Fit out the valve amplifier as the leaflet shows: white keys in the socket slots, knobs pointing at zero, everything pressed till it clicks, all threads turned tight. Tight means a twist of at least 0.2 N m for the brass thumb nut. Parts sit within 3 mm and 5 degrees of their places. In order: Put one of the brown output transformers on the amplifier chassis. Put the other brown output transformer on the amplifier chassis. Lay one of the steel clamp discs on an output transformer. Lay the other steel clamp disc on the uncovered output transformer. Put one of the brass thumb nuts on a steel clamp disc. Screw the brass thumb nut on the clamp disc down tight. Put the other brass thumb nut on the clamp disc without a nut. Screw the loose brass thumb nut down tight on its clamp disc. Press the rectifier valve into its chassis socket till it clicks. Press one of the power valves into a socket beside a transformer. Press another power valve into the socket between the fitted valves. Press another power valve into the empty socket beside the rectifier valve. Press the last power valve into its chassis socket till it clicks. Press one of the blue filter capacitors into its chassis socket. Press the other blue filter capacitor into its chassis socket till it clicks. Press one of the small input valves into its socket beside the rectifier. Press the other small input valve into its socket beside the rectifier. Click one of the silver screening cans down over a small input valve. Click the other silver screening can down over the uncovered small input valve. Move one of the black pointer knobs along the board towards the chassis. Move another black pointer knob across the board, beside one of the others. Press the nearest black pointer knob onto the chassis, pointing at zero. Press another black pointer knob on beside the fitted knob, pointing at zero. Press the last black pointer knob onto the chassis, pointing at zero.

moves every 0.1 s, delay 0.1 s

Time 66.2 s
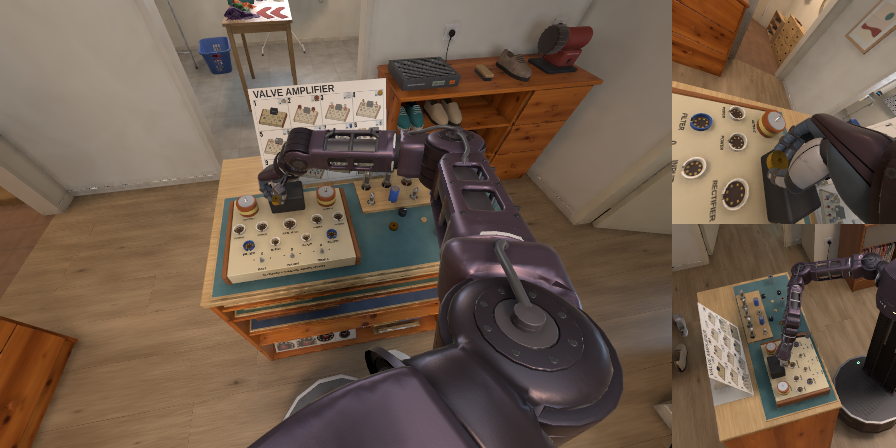C552 R458616364500600500417500556019t513523604i520555606m504554605r491535547l482535543e539565334 E465553

R453497514501509500500e447498501
R464505510501507500500e459504497
R478515505e475509495
R492518501
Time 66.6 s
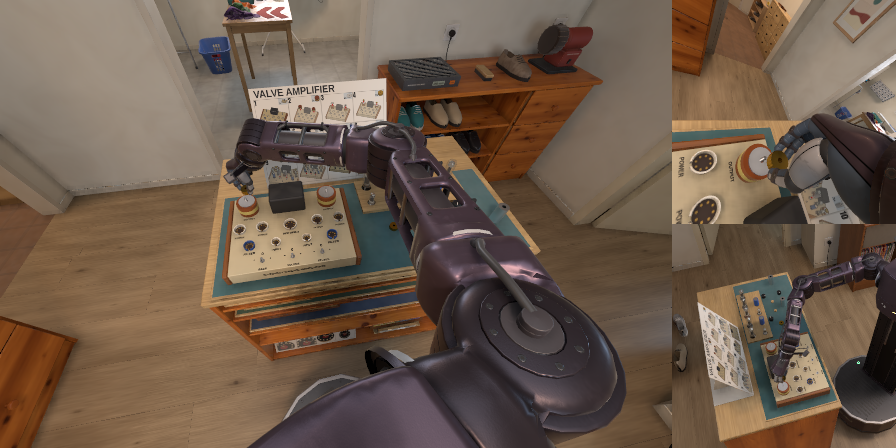C552 R441616370500600500423500564019t513523604i520555606m504554605r491535547l482535543e522566333 E465553

hold
R500503499500501500500
hold
hold
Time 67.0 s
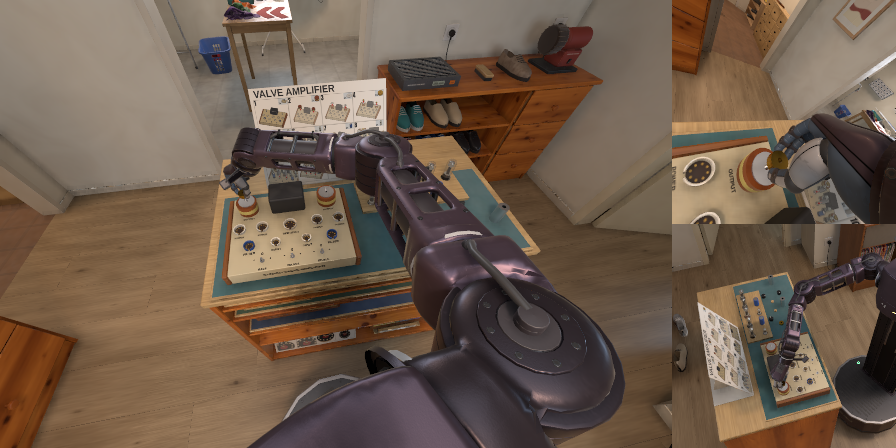C552 R439620370500600500424500565019t513523604i520555606m504554605r491535547l482535543e520567333 E465553

hold
hold
R501499498
hold
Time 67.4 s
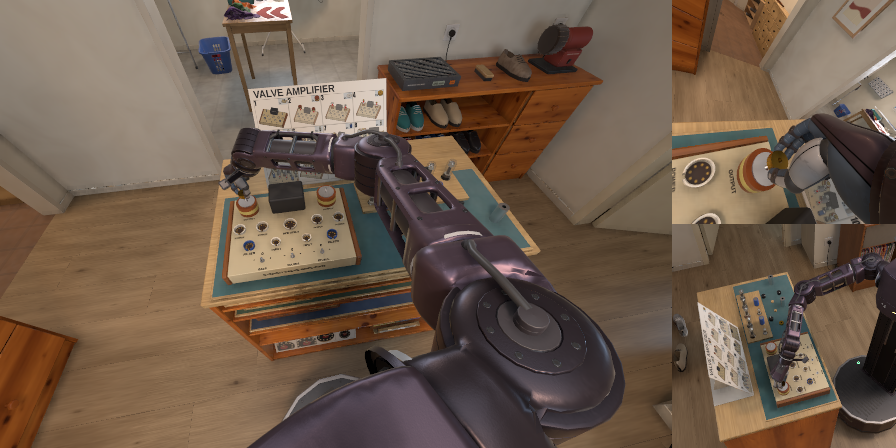C552 R439620370500600500424500565019t513523604i520555606m504554605r491535547l482535543e520567333 E465553

hold
hold
R500499498500500502500
R500500498499499503500
R501500498499499503500
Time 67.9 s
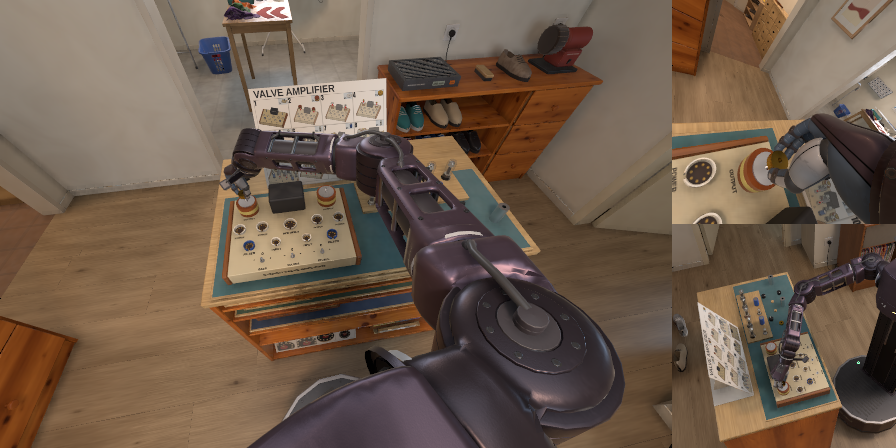C552 R439620370498600499424499565019t513523604i520555606m504554605r491535547l482535543e522568333 E465553

R501501499499500503500
R500504498
R499507498t501521493i498488496m501491497r500501500
R499508498
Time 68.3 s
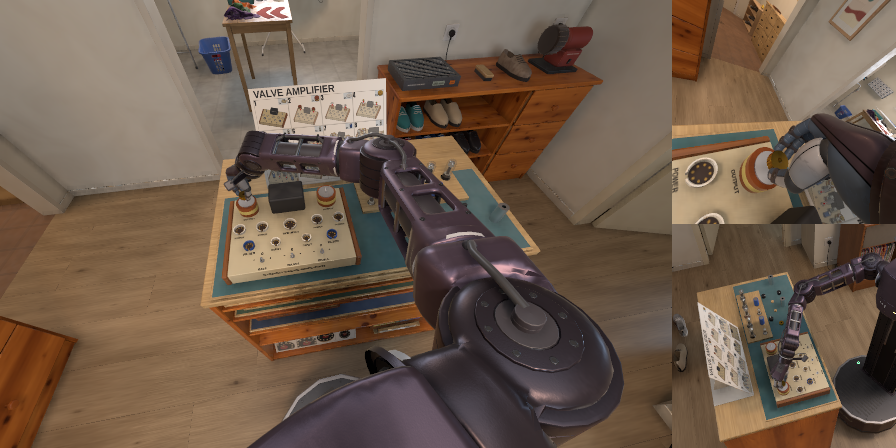C552 R439622370495600498424498565019t513523604i520555606m505554605r491536547l482535543e522569333 E465553

R500507499
R500504499
hold
R500500498
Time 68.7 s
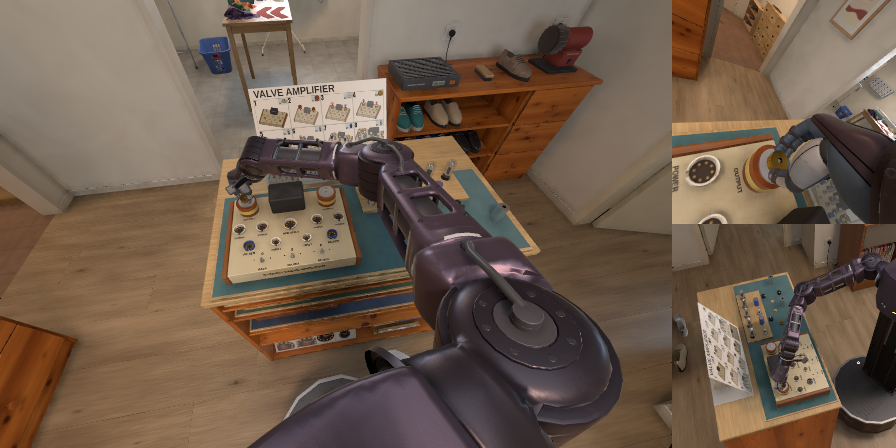C552 R439624370495600498424498565019t512523604i520555606m506555605r491536547l482535543e522570332 E465553

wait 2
Rt501511497i499494498m500495498
R500500499t501500500i500499500m500499500
R499500500t500498500i500502500m500502500
R498500500t500496500i500504500m500504500
R498500500t500490500i500511500m500511500r500500501l500500501
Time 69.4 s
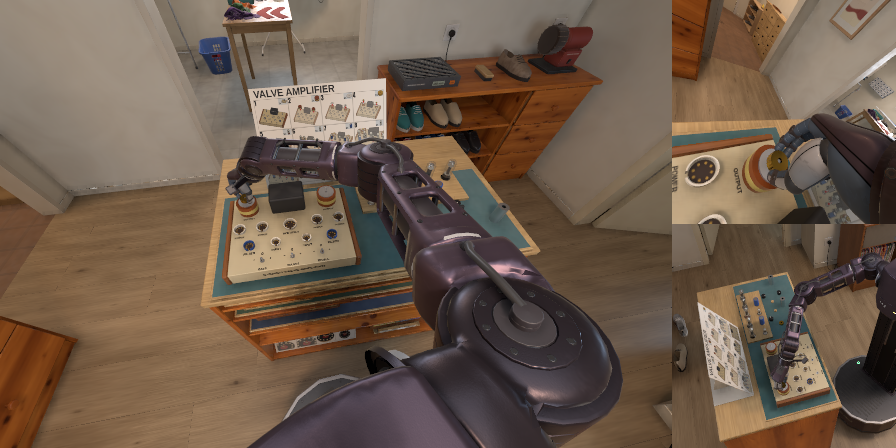C552 R439624370495600498424498565025t512520604i520557606m506557605r491536547l482535543e521571332 E465553

R497500501500500499500t500478500i500521500m500521500r500500503l501498502
R497499501t501481500i500517500m500517500r500497504l500498504
R496499501501500499500t501490500r500499503l500499503
R497499501501500499500i500502499r500499505l500500502
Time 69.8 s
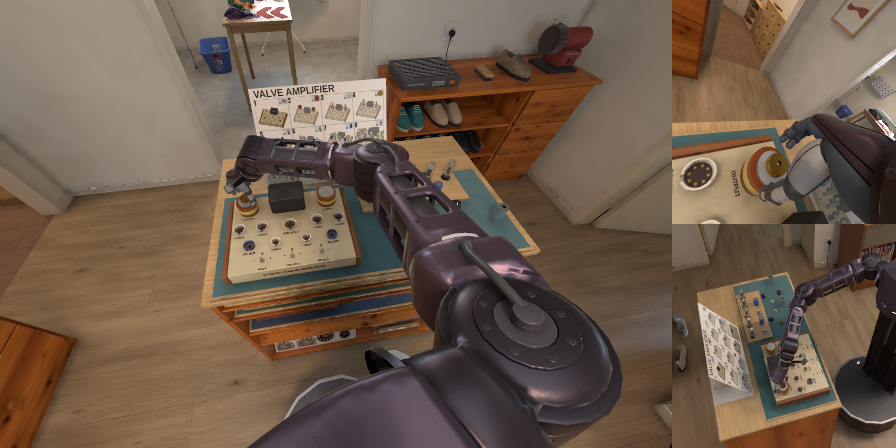C552 R438624371497600498424499565063t513501604i520577606m506576606r491534551l482533546e520570332 E465553

R497500502501500499500t500501500l500501503
R497500502r500499504
R496500501501500499500l500500501
R496499502l501500501
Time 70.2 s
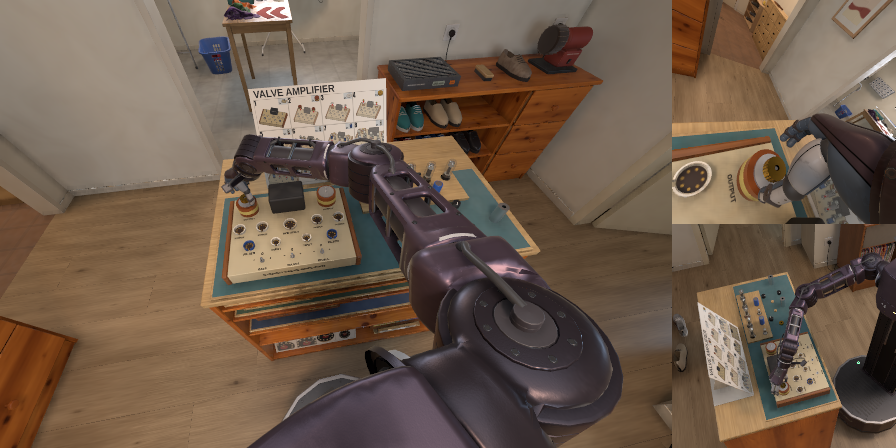C552 R437625372498600499424499565063t513502604i520577605m506577606r492534555l481534549e517570332 E465553

R496499502501500499500
R496500502501500499500
R495500501l500499501
R492500500500500499500
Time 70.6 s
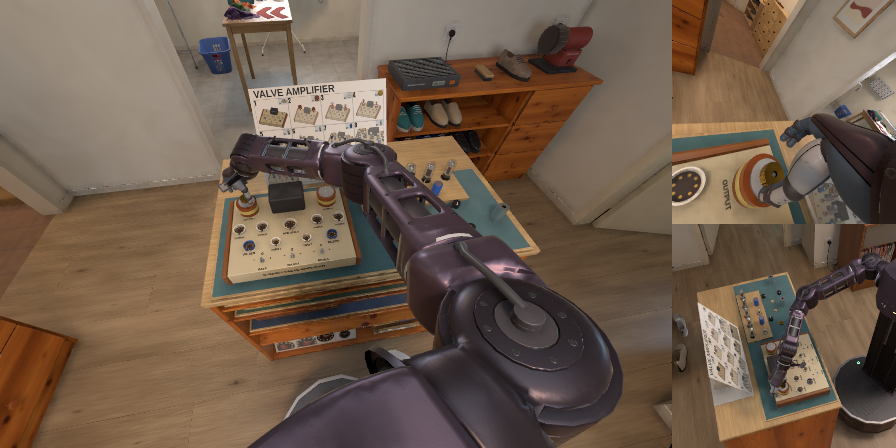C552 R435625373499600500424500565064t512500604i520577605m506577606r492533556l482533550e514570331 E465553

R489499498
R487499499t501504501
R486499501t502507501
R487499505t502510501
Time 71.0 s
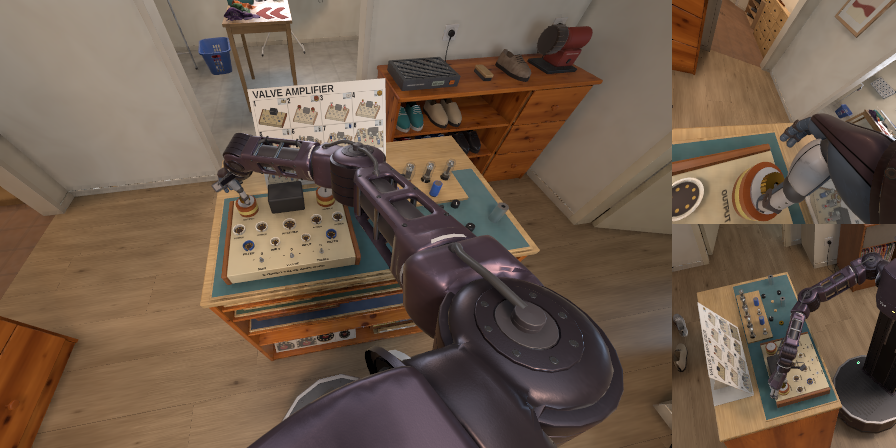C552 R431625374500600499424500565071t514493604i520577605m506577606r492533556l482533550e508570330 E465553

R490499510501500500500t500513501
R497500513t496514501
R503500513t494511500
R509500510t491508500
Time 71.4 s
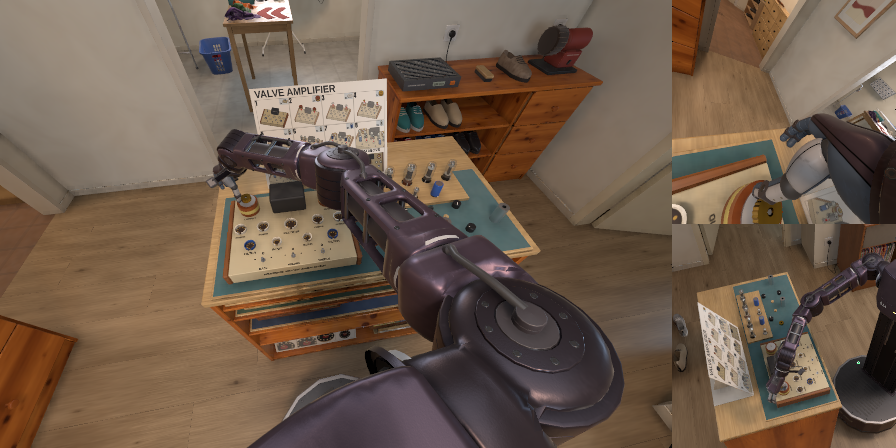C552 R429625378500600500424500565058t519506605i520577605m506577606r492533556l482533550e504570328 E465553

R512501507t490503500
R513501501t493498500
R511500496t496495500
R509499492t499494500
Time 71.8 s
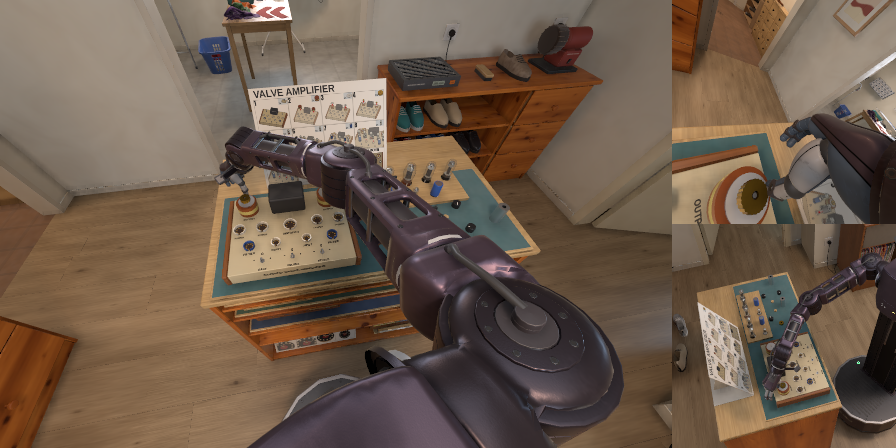C552 R434625379500600500424500565055t509509604i520577605m506577606r492533556l482533550e508570329 E465553

R506499489t501493500
R502499487t503493500e510497504
R498499487t505493500
R493499488t507494500
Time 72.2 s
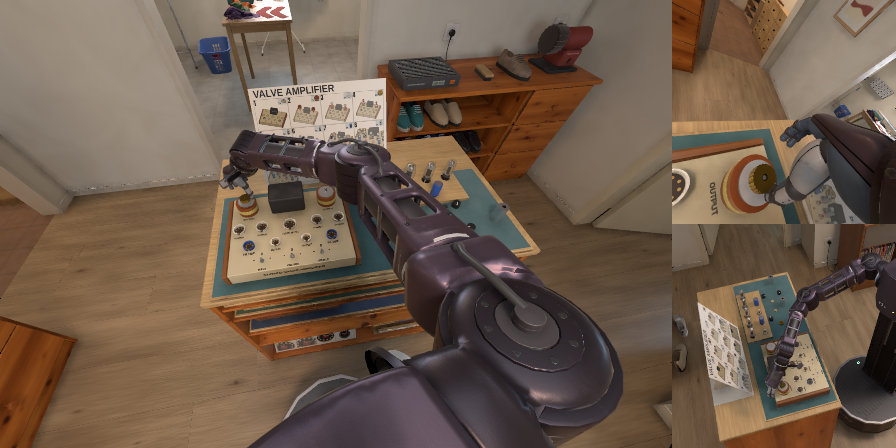C552 R435625375500600500424500565062t506502604i520577605m506577606r492533556l482533550e512569331 E465553

R489499491t509497500
R486499495t510500500
R486498500t509504501
R487498505t506507501
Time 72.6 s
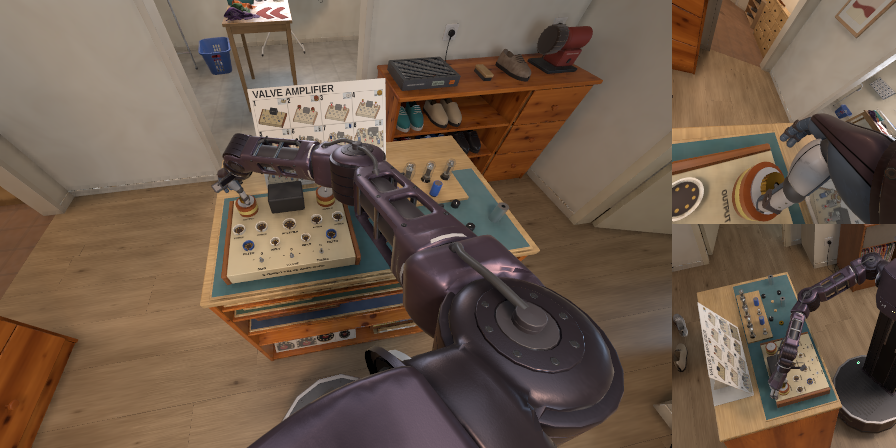C552 R431625374500600500424500565070t516495604i520577605m506577606r492533556l482533550e508570330 E465553

R491499510t501508501
R497499512t498509501
R503499512t495509501
R508499510
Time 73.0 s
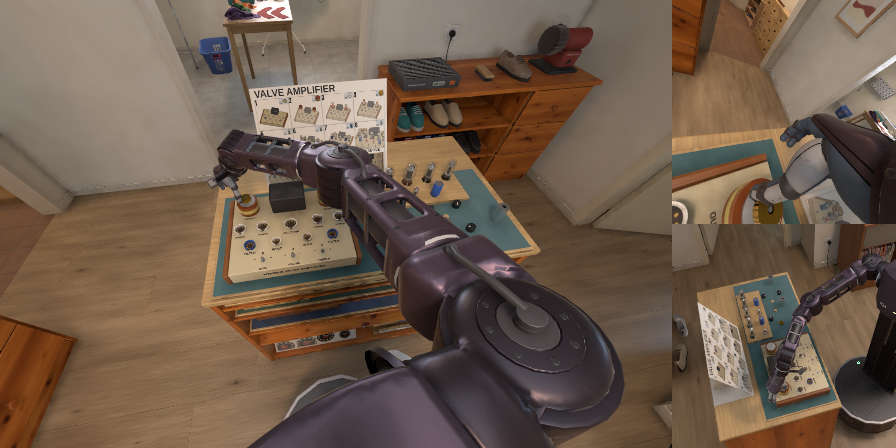C552 R430625377500600500424500565063t524502604i520577605m506577606r492533556l482533550e505569329 E465553

R511500508t489505500
R514500505t487501500
R515501500t488495500
R513501494t488490499
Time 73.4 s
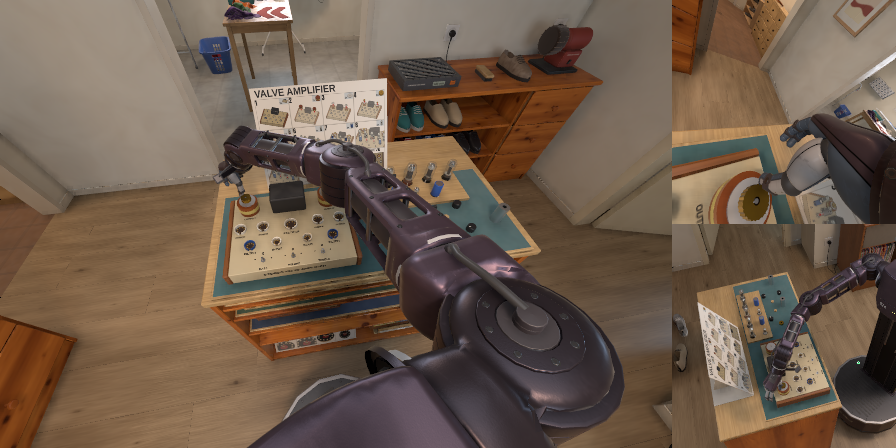C552 R434624379500600500424500565050t514514604i520577605m506577606r492533556l482533550e509569329 E465553

R509501489t492487499
R503500486t496486499
R497499487t500490499
R493500490t503494500
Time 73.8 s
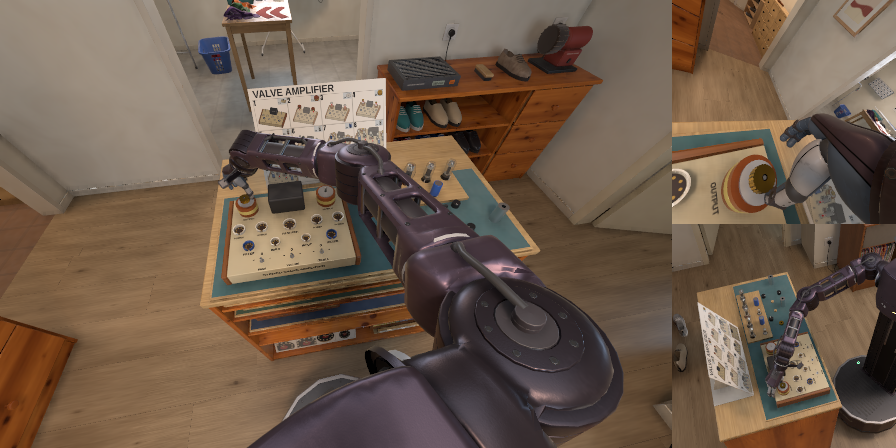C552 R435625375500600500424500565065t505500603i520577605m506577606r492533556l482533550e512570331 E465553

R490500493t505497500
R489499496t506500501
R487498499t508503501
R487499504t510506502
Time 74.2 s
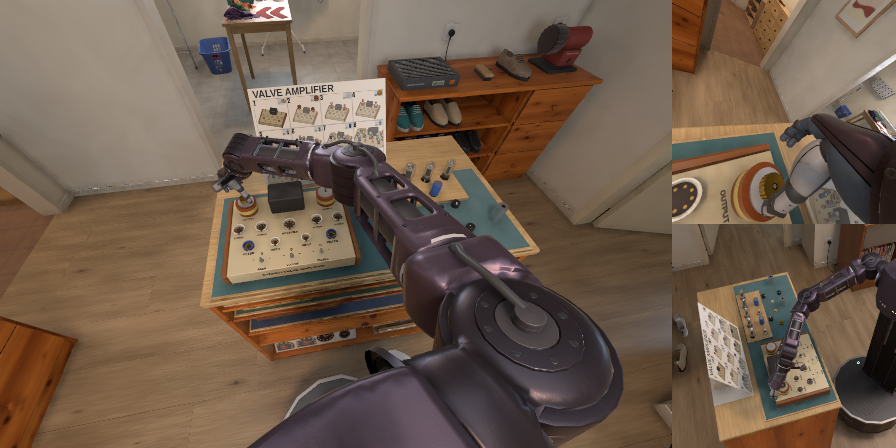C552 R431625374500600500424500565073t508492603i520577605m506577606r492533556l482533550e508570330 E465553

R489499509t508510502
R494499513t502513501
R501500514t497513501
R508499511t494511500
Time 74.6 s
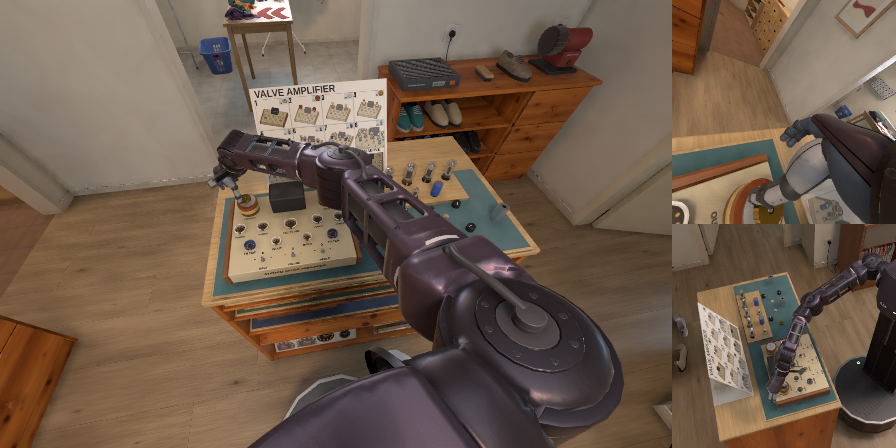C552 R429625377500600500424500565065t523500604i520577605m506577606r492533556l482533550e504570328 E465553

R512500508t490509500
R515500504t488503500
R514501499t488497500
R512501494t490492500e517498506
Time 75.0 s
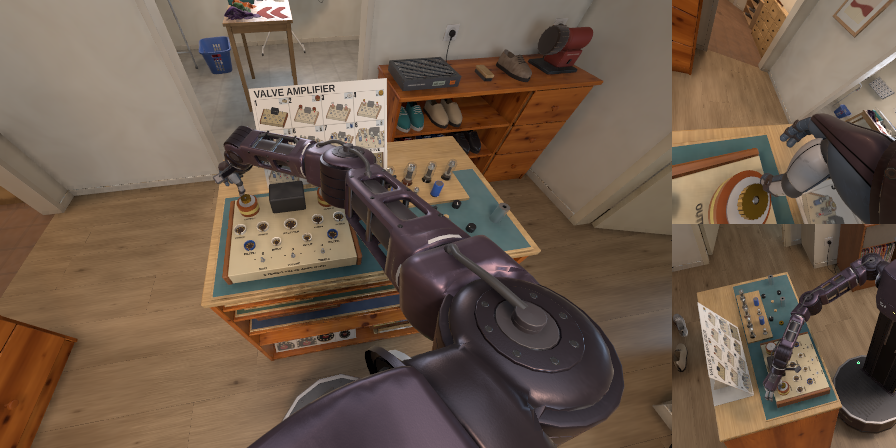C552 R433624379500600500424500565050t514514604i520577605m506577606r492533556l482533550e508570329 E465553

R509501489t493489500
R503500487t498487500
R498499487t501488500
R493499489t505491500
